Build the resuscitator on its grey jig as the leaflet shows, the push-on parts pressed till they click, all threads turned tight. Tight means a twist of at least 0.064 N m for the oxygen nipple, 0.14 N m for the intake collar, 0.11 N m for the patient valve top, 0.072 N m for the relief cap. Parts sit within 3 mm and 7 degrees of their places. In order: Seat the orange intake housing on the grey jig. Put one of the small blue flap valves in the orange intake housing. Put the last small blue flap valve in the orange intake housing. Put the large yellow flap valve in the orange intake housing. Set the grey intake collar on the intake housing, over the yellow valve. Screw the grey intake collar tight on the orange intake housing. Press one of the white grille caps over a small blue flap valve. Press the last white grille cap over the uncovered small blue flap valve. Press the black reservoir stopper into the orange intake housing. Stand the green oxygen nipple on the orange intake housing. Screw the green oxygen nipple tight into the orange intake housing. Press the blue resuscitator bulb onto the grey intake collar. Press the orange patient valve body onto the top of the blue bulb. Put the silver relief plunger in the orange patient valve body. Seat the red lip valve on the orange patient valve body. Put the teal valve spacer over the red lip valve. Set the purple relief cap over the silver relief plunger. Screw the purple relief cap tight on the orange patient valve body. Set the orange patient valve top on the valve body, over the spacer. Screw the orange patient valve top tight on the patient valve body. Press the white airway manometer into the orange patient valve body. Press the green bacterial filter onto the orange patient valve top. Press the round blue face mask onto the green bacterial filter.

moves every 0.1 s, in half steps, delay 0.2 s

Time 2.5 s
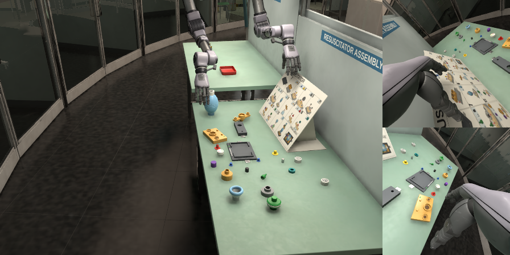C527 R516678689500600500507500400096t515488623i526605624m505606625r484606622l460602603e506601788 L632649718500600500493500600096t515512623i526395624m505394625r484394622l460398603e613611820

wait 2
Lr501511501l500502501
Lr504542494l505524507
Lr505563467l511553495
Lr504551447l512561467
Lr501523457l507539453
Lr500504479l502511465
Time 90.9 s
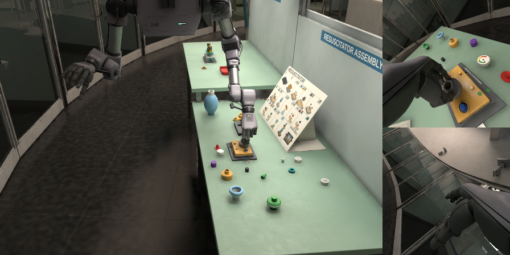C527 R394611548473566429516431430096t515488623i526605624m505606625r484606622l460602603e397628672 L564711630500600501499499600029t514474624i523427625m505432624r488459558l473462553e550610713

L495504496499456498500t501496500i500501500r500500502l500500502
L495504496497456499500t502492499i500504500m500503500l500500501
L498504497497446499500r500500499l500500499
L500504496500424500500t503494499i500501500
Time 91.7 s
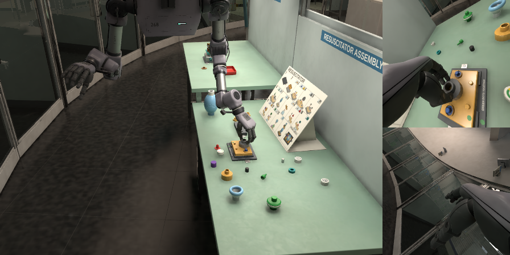C527 R394611548473566429516431430096t515488623i526605624m505606625r484606622l460602603e397628672 L564711630499600501422499563030t513474624i523428625m505431625r488459559l473461554e533616710

L499506498500394500500t504503500
L498506501502392499500l500500501
L499506498502394496500
L497506499503396498500
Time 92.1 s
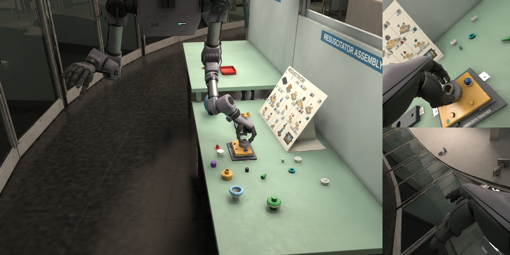C527 R394611548473565429516431430096t515488623i526605624m505606625r484606622l460602603e397628672 L564711630499600499401499489034t514478624i523429625m505429625r489460566l473463559e523623697

L498504501502406499500
L499504498503446498500t502503502
hold
hold
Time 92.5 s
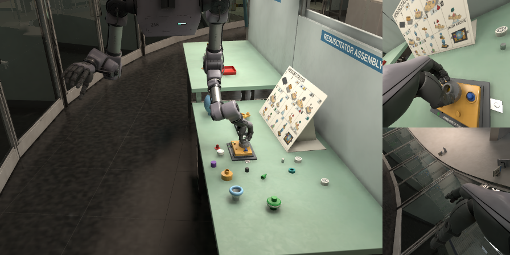C527 R394610547473565429516431430096t515488623i526605624m505606625r484606622l460602603e397628672 L564711630500600499435499424034t516478624i523429625m505429625r489460566l473462560e527629682

Lt501502501
L500506500t499498500i500502500m500503500
L500508500t499494500i500505500m500505500
Lt499493499
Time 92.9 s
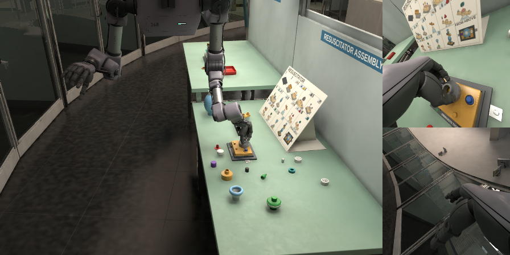C527 R394610547473566429516431430096t515488623i526605624m505606625r484606622l460602603e397628672 L564711630500600500441500419035t516478625i523429625m505428625r489460566l473462560e527630680

L498510501500502500500i500505500m500506500
L497510502t500492499i500501500m500501499
L497510502500504500500
L497510502503506501500
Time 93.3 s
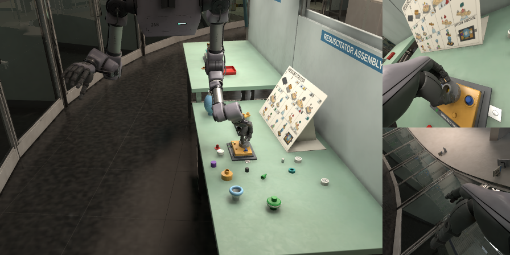C527 R394610547473566429516431430096t515488623i526605624m505606625r484606622l460602603e397628672 L565711629500600500440500420032t515477625i522431626m505429626r489460566l473462560e528630680

L498508504503514501500t500492499
L498510504502532499500m500501499
L498510504501566497500i500502499
L496510505502592499500t501493498i500505499m500504499
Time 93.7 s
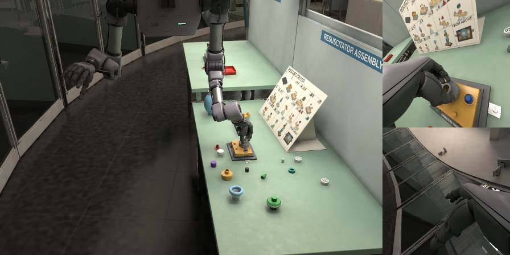C527 R394610547473565429516431430096t515488623i526605624m505606625r484606622l460602603e397628672 L565711629499600499436499423032t514476625i523430626m505427626r489460566l473462560e527630681

L495510508503602498500t501485496i499509498m500510497r500500498l500500498
L498510508503606498500t500476492i499513497m500514496r500500497
L498510508502606499500t501473491i499513496l500500497
L498510508502608499500r500500497
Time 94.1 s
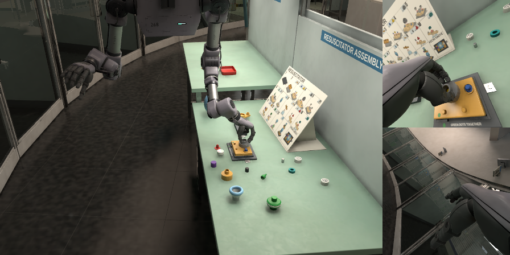C527 R394610547473565429516431430096t515488623i526605624m505606625r484606622l460602603e397628672 L564711628500600499403499474028t516474624i522433625m505427625r489460566l473462559e523625693

L501510509502606496500r500500497l500500498
L501510509502606496500l500500498
L504510510501606497500m500513495r500500497l500500498
L505510508501596497500
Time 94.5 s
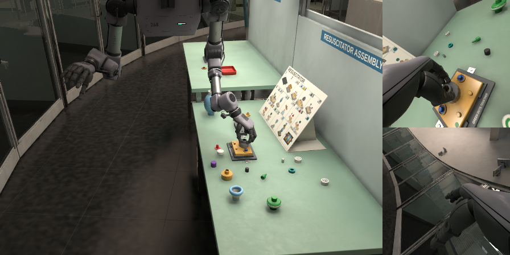C527 R394610547473566429516431430096t515488623i526605624m505606625r484606622l460602603e397628672 L563711628499600500414499550025t518473624i522439624m505428626r489460561l473462556e529617707

L507510507501574497500r500499497l500499498
L509508506501556497500
L509508504502548496500
L511510502502546496500r500499499l500499498
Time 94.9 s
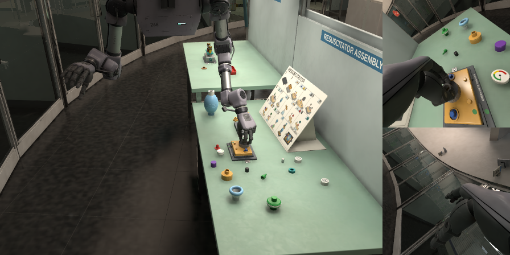C527 R394610547473566429516431430096t515488623i526605624m505606625r484606622l460602603e397628672 L562711629499600499465500594023t520472624i522440624m505427626r488459558l473462554e542612713

L511510502501548497500
L509510504501552497500
L509510504501560497500
L508510502501570497500
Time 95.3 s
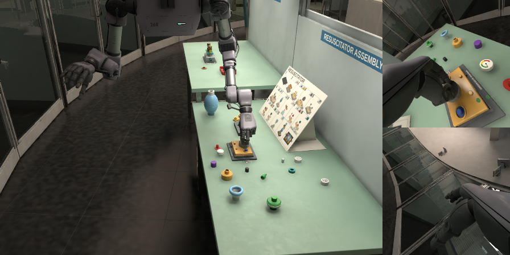C527 R394610547473565429516431430096t515488623i526605624m505606625r484606622l460602603e397628672 L562711629499600500499500600023t521471624i522440624m505427625r488458557l472461552e549610713

L510510501499578498500
L509510499500592500500
L509510499500604500500
L508508497498606501500
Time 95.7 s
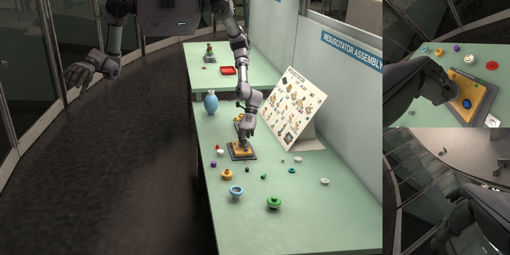C527 R394610548473566429516431430096t515488623i526605624m505606625r484606622l460602603e397628672 L562711630500600500547500588023t521470624i522439624m505426626r488458557l472461551e566607708

L508508497498608501500
L507508496497606499500
L506508494499606498500
L503508493500604500500
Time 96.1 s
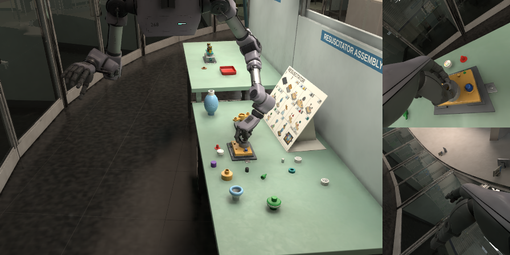C527 R394611548473566429516431430096t515488623i526605624m505606625r484606622l460602603e397628672 L563711631500600500595500530023t519469623i522438624m505425626r488458557l472461551e575611695

L503508493500606500500
L501508494500606500500
L498508494500604500500
L497508495500604500500
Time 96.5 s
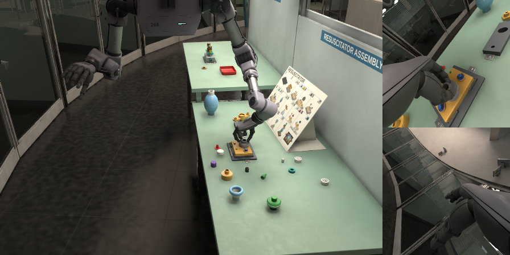C527 R394611548473565429516431430096t515488623i526605624m505606625r484606622l460602603e397628672 L564711631500600500588500453023t518469623i522438624m505424626r488458557l472461551e565622681

L496508498500586500500
L494508499502548499500
hold
hold
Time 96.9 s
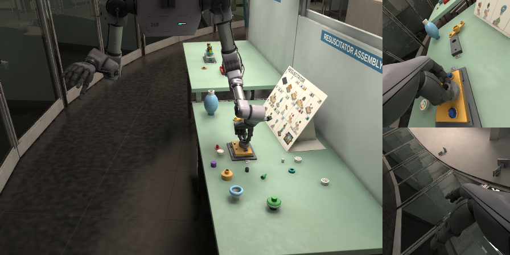C527 R394610547473565429516431430096t515488623i526605624m505606625r484606622l460602603e397628672 L565711630500600500533500406023t517469623i522438624m505425626r488458557l472461551e548630674

L496508500t500481494i499507498m500514496r500499499l500499499
L494508499t500492498i500503499m500506499l500499500
Lt500501500i500499500m500499500r500501500l500501500
L494508499499498503500r500501501l500501501
L496508500499496503500m500499500
L496508500500494500500t499502500i500499500m500498500
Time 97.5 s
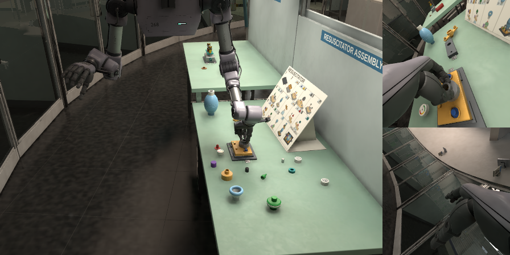C527 R394611547473566429516431430096t515488623i526605624m505606625r484606622l460602603e397628672 L565711630501600500527500404023t517469623i522437624m505424626r488457556l472460551e546630673

L496508500500488500500t499503500i500498500m500497500
L496506500501474502500t499504501m500497500
L496506500499442503500t499504501m500499500
L497508502498410501500m500501500
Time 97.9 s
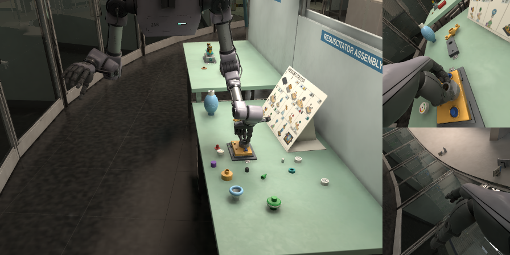C527 R394610547473566429516431430096t515488623i526605624m505606625r484606622l460602603e397628672 L565712630501600500533500405026t518470623i522436624m505422626r488458557l472461552e547630673

L497508502498394501500t500504501m500502500
L496508500499394503500t500505501m500503500
L496508498499394503500
L496508498498390501500
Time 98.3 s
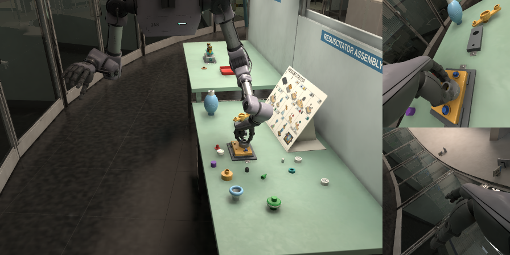C527 R395611547473566429516431430096t515488623i526605624m505606625r484606622l460602603e397628672 L564711630501600500580499440027t517471623i522435624m505422626r488458557l472461552e562624679

L497508495498392501500t500506502
L498508494498392501500i500499501
L501508494497394499500m500501500
L501508494497394499500t498506502
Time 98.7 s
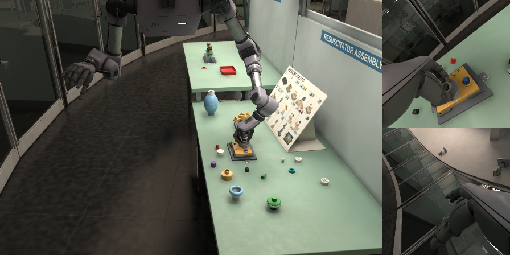C527 R394611548473566429516431430096t515488623i526605624m505606625r484606622l460602603e397628672 L563711631500600501599500517027t518472623i522435624m505423626r488458557l472461552e574613692

L502510496497398499500m500501500
L502510499497404499500t497504501m500502500
L498510501496418498500m500502500
L498510501496428498500m500502500
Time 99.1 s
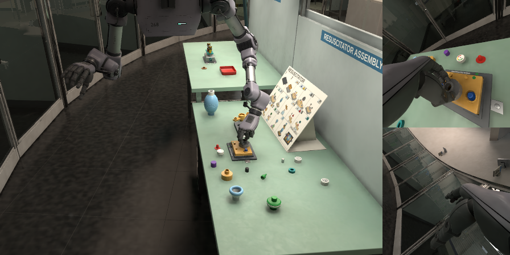C527 R394611547473566429516431430096t515488623i526605624m505606625r484606622l460602603e397628672 L564711629500600501558499581030t518474624i522434624m505424626r488458557l472461552e569607705

L499510503497438499500t499501500i500501500
L497510502497446499500m500501500
L497510502499452498500t501499500
L496510500499456498500t502498500
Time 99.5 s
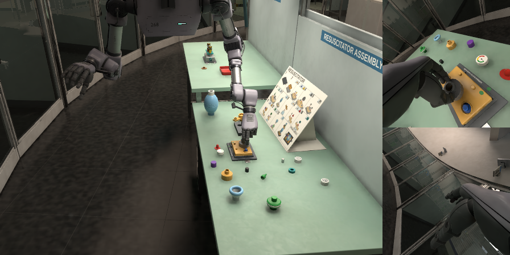C527 R394610547473566429516431430096t515488623i526605624m505606625r484606622l460602603e397628672 L564711629500600501506499600031t515476624i522434625m505427626r488458557l472461552e553610712

L496510500497456499500t503497500
L494510502497454499500t504496499
L494510499499452498500t504496499
L495510496499452498500t504496499
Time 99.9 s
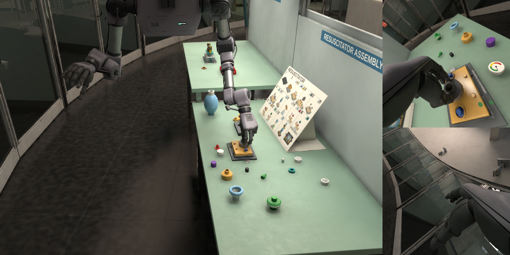C527 R395610547473566429516431430096t515488623i526605624m505606625r484606622l460602603e397628672 L564711629500600501472499596030t514476624i522435624m505427626r488458557l472461552e544612713

L495510496497432499500t505495499
L495510496497410499500t505494499
L497510495499398498500t505492499
L498510494499392498500t505492499i500500499
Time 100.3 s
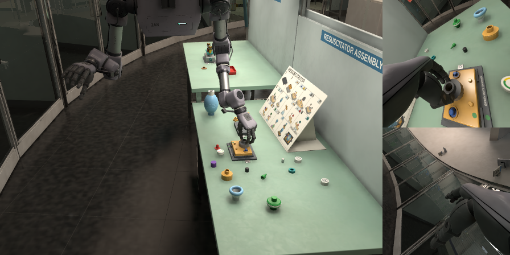C527 R395611548473566429516431430096t515488623i526605624m505606625r484606622l460602603e397628672 L564711630500600500436499577030t515477623i522435624m505427626r488458557l472461552e537614712

L498510494499390498500t505491499i500499500
L498510494501392497500t505490499i500499500
L502510499503392498500t504490499
L503510498503394498500
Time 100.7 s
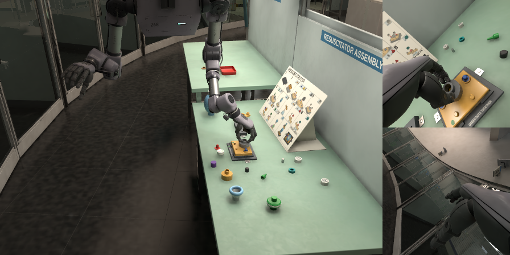C527 R394610548473565429516431430096t515488623i526605624m505606625r484606622l460602603e397628672 L564711630499600499400499509029t518475623i522435624m505427626r488458557l472461552e524621701

L503510498503394498500t504490499
L504510500503394498500m500501500
L504510500503426498500t503491498m500502500
L503510501503466498500m500503500
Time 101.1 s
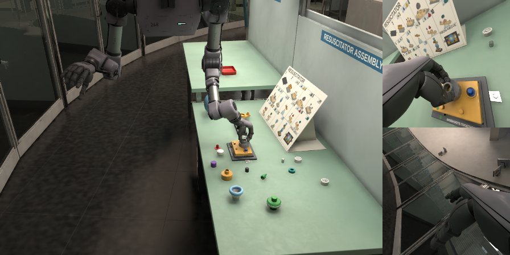C527 R394610547473565429516431430096t515488623i526605624m505606625r484606622l460602603e397628672 L564711630499600499425499434027t518473623i522434624m505426626r488458557l472461552e525629684

L504510502
Li500501500m500504500
Lt501498500i500496501m500504499r500501505l500501504
Lt498503501m500506499r500502509l500502508
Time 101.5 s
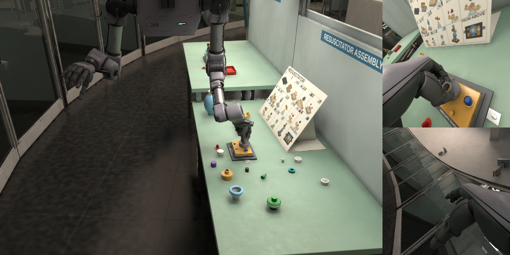C527 R394610547473565429516431430096t515488623i526605624m505606625r484606622l460602603e397628672 L564711629500600500451500413027t518471623i522434624m505425626r488458557l472461552e529631678

L504512502t498504501m500507499
Lt499502501i500498501m500502500
L499514503501502502500t500491499i500504500m500506498r500499500l500500499
L498514501t501481495i499508498m500510496r500500497l500500497
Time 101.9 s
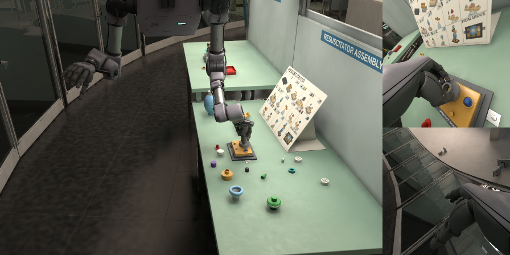C527 R394610547473566429516431430096t515488623i526605624m505606625r484606622l460602603e397628672 L564711629500600500451500413028t516473623i522432625m505427626r489460564l473463559e529631678

L498514501501504502500t502477492i499511497m500513495
L498514501500512500500m500513495r500500497l500500497
L500514504502520499500t502478493m500515495r500500497
L499512503502548499500l500500498
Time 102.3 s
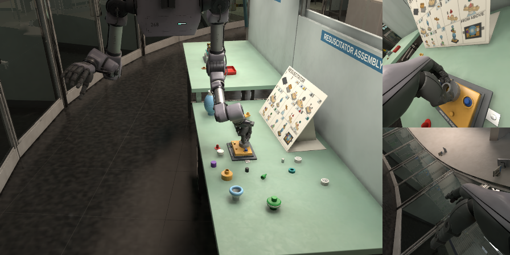C527 R394610547473565429516431430096t515488623i526605624m505606625r484606622l460602603e397628672 L564711629500600500450499414025t515471623i522437624m505426626r489460563l473463557e529631678

L499514503500584500500r500500497l500499498
L500514504502602499500
L500514504502608499500r500499497l500499498
L502514506502610499500
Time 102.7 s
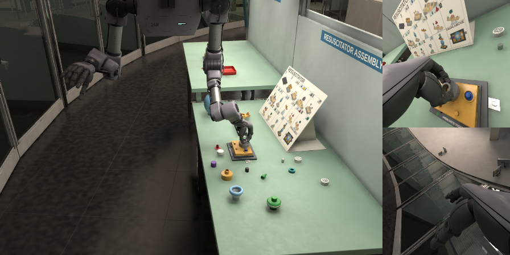C527 R394610547473565429516431430096t515488623i526605624m505606625r484606622l460602603e397628672 L564711629500600499422499437024t515471623i522438624m505426625r489460560l473462554e525629684

L503514508502610499500
L504514507502606496500r500499499l500499499
L504514507501610497500
L504514507501610497500
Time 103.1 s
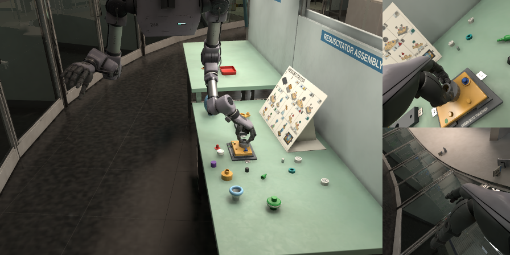C527 R394610547473566429516431430096t515488623i526605624m505606625r484606622l460602603e397628672 L563711628499600499401499512024t515472623i522439623m505427625r488459557l473462552e524621701

L506514506501606497500r500499499l500499499
L506514506501588497500
L507512503500558496500
L508512502500544496500
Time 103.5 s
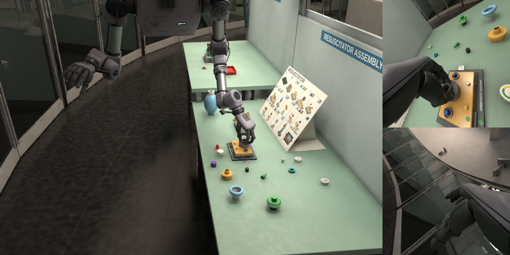C527 R394610547473566429516431430096t515488623i526605624m505606625r484606622l460602603e397628672 L563711629498600500441499581024t517472623i522439623m505427625r488458556l472460551e537614712

L508512502502540496500
L510512501502540496500
L510512501501542497500
L508514502501544497500
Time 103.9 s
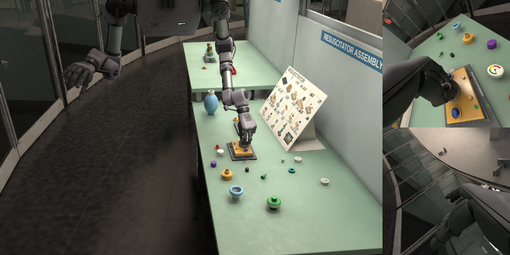C527 R394610547473566429516431430096t515488623i526605624m505606625r484606622l460602603e397628672 L563711629499600500475500597024t519471623i522437624m505427625r488457556l472460551e543612713

L508514502501550497500
L508514502501560497500
L507514500499568498500
L507514500499578498500
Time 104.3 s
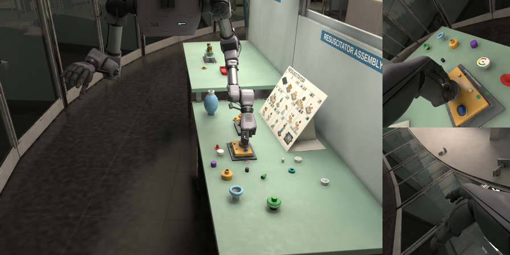C527 R394610548473566429516431430096t515488623i526605624m505606625r484606622l460602603e397628672 L563711630499600500508500600024t520471623i522437624m505427625r488457556l472460551e552610712

L507514500499592498500
L506514498499602498500
L506514498499606498500
L505514497500608500500
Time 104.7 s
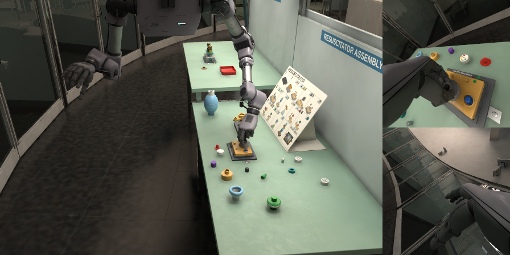C527 R394611548473566429516431430096t515488623i526605624m505606625r484606622l460602603e397628672 L563711630500600500561500579024t520470623i522437624m505426625r488457556l472460551e570607705

L505514497500608500500
L504512495498606501500
L504512495500606500500
L502514496499610498500
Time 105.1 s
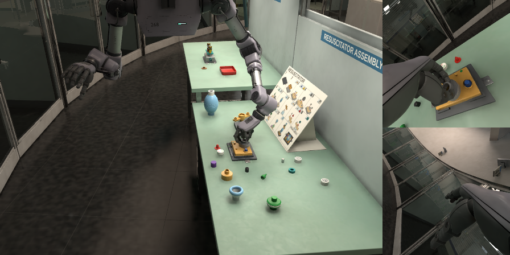C527 R394611548473566429516431430096t515488623i526605624m505606625r484606622l460602603e397628672 L563711631500600500599500511024t519469623i522436624m505425625r488457556l472460551e573613691

L500514496499610498500
L500514496500606500500
L498514497500606500500
L496512498500588500500
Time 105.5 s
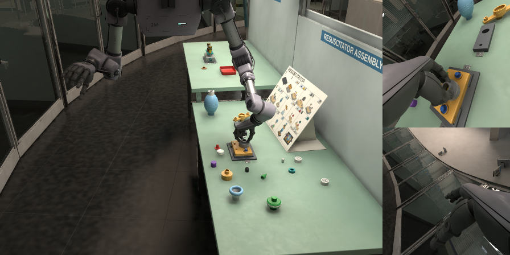C527 R394610547473565429516431430096t515488623i526605624m505606625r484606622l460602603e397628672 L564711630500600500576500435024t517469623i522436624m505424626r488457556l472460551e561625678

L496512500502544499500
hold
hold
Lt501484495i500506498m500514496
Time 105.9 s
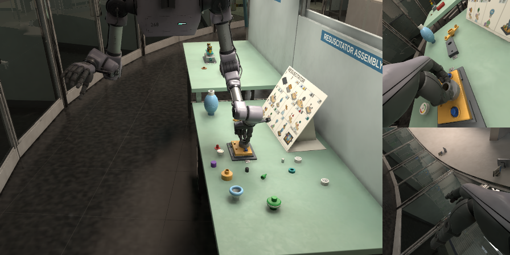C527 R394610547473565429516431430096t515488623i526605624m505606625r484606622l460602603e397628672 L565712630500600500528500404024t516469623i522436624m505424626r488457556l472460551e546630673

Lt500494498i500502499m500505499
L497512502498498501500t500501500i500499500m500499500
hold
L497512502500498500500t500501500i500499500m500499500
L497512502500494500500t500502500i500498500m500498500
